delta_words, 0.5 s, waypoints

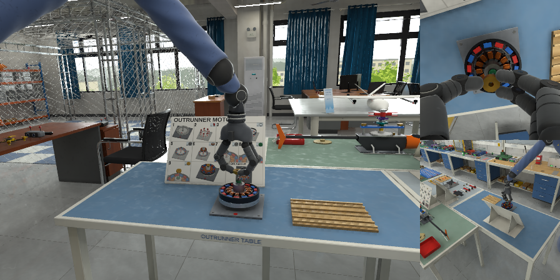R 79 333 908, -1 100 -1, 88 1 -48, 19, tips 0 -22 158, 15 18 160, -15 20 160. Base. Camera 441, -1 23 97, 100 4 0

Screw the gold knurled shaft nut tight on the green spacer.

R right 4 down 5 near 2 tipright 1 close 15t500503499i500497499m500498499 B500500500
